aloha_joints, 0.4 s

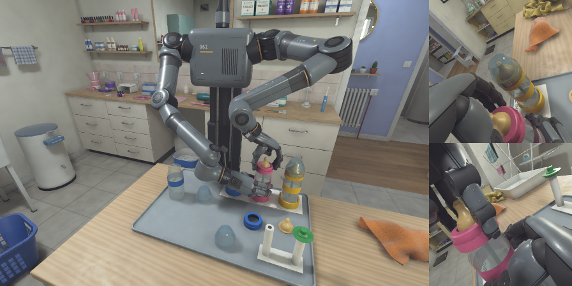R joints 42 7 -64 57 120 -38 -17, 424 226 79, -64 64 -43, 71 71 -1, 54, tips 17 12 124, 27 83 125, 6 83 125, -14 42 57. L joints 70 60 -97 120 77 -99 -169, 422 237 156, 0 0 -100, 38 -92 0, 58, tips 16 -2 123, 26 -77 125, 6 -77 125, -14 -43 56. Torso joints 833. Camera 1074 184 550, -88 -19 -44, -21 98 0
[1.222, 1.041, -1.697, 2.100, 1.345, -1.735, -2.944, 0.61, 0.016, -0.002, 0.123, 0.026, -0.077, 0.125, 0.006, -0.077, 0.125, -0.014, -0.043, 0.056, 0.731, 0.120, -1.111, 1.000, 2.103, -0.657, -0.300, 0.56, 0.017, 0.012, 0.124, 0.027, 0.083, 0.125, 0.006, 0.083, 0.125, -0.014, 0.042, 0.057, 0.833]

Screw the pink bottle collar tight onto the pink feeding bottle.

[1.170, 1.037, -1.554, 1.937, 1.662, -1.714, -2.584, 0.74, 0.017, 0.002, 0.123, 0.027, -0.090, 0.125, 0.006, -0.089, 0.124, -0.014, -0.042, 0.060, 0.729, 0.122, -1.110, 1.002, 2.102, -0.657, -0.303, 0.41, 0.021, 0.057, 0.110, 0.025, 0.057, 0.121, 0.006, 0.061, 0.118, -0.014, 0.042, 0.057, 0.833]
